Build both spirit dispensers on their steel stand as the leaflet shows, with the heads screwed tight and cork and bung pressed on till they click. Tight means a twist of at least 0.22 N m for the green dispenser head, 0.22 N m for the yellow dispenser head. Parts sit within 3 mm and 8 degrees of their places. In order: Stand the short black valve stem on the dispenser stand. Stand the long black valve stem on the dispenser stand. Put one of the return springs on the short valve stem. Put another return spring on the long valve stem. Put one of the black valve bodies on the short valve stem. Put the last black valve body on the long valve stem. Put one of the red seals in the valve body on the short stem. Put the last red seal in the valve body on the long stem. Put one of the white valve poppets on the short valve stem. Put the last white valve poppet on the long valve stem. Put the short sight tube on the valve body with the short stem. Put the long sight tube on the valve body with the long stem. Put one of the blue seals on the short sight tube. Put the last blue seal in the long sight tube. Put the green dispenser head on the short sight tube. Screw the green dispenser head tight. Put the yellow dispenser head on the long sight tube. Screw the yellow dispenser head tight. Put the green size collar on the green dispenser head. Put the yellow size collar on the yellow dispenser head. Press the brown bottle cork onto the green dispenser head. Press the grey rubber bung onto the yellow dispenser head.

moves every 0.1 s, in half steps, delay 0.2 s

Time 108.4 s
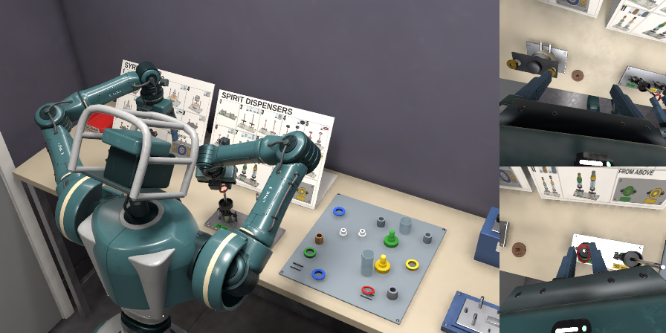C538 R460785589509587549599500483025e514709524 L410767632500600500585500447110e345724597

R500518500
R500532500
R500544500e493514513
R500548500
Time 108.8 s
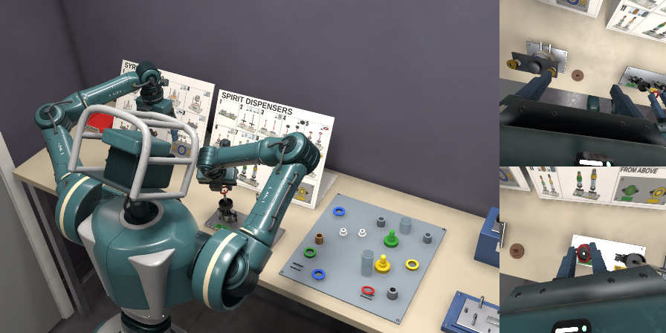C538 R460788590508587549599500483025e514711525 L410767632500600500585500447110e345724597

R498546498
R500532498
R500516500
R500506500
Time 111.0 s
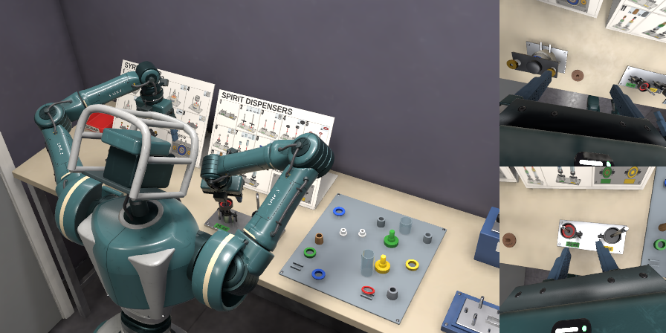C538 R467781570511589545597500476047e521704515 L410767632500600500585500447110e345724597

R587490432491514502500e562512402
R593498435493512503500e561526396
R593500435493512503500e554536391
R593502435491514502500e549546387
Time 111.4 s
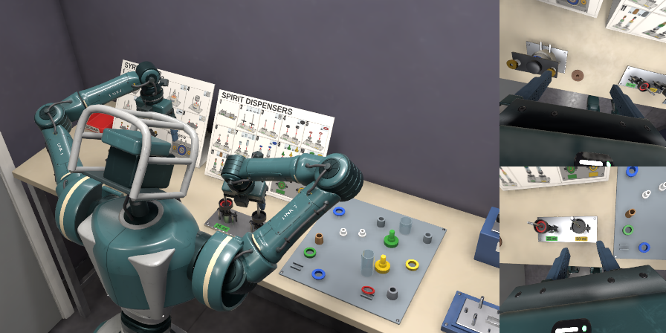C538 R485776555513591539594501466050e534703494 L410767632500600500585500447110e345724597

R593502435491514502500e539554385
R593502435491514502500e529562385
R593502435493514503500e516570387
R592504437493512503500
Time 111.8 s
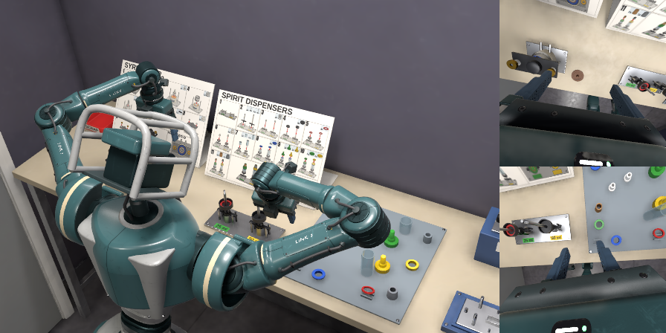C538 R505776541515593533590501457050e545713468 L410767632500600500585500447110e345724597

R592508437491512502500
R594518439491514502500
R593530443492516500500
R588548448490516500500
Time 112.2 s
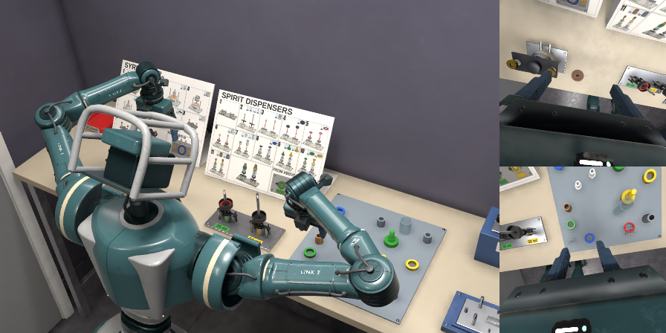C538 R525777527515595528586501449050e546730445 L410767632500600500585500447110e345724597

R582564457488516500500
R574578466486516497500
R566588474489514496500
R559594479488514498500
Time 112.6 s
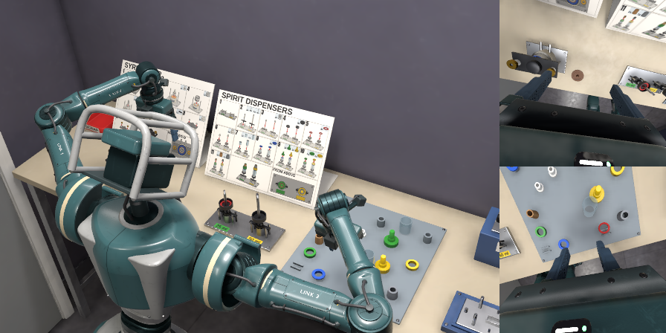C538 R543789517517597519579498439050e543745433 L410767632500600500585500447110e345724597

R552590484490512498500
R539570489493510496500
R526546491495506497500
R513522494
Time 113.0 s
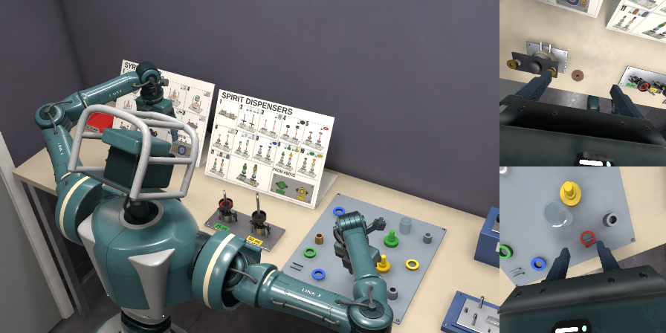C538 R555808513519598510573492433050e543747432 L410767632500600500585500447110e345724597

hold
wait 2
R505506503500502500500
R511514506
R511522508
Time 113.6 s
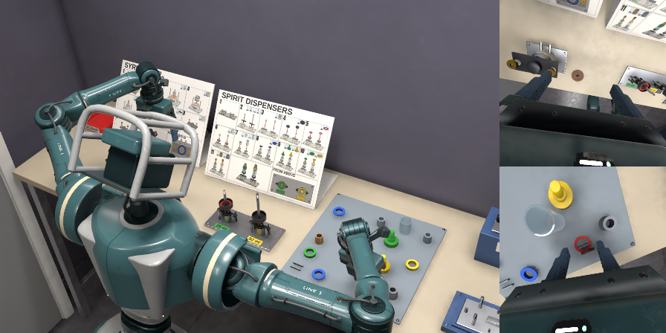C538 R558812512521598508572490431050e543747433 L410767632500600500585500447110e345724597

R507526505
R504524503
R500518500
R500510500
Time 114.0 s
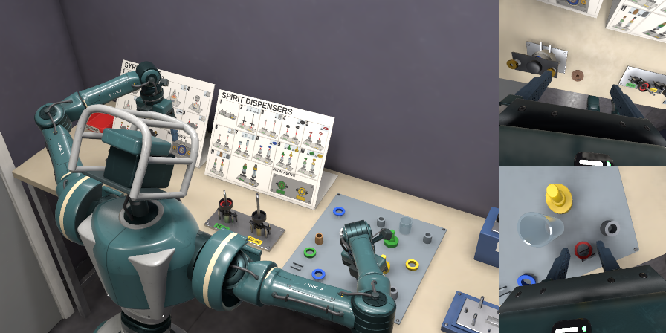C538 R560816513521598508572490431050e545746436 L410767632500600500585500447110e345724597

R500504500
hold
hold
R500500500500500500474
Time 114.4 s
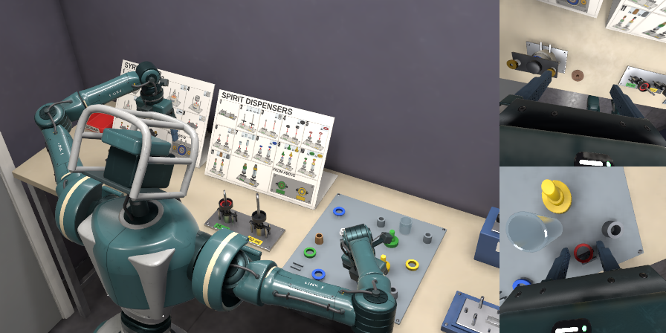C538 R560819514521598508572490431050e545746437 L410767632500600500585500447110e345724597

hold
hold
hold
hold
hold
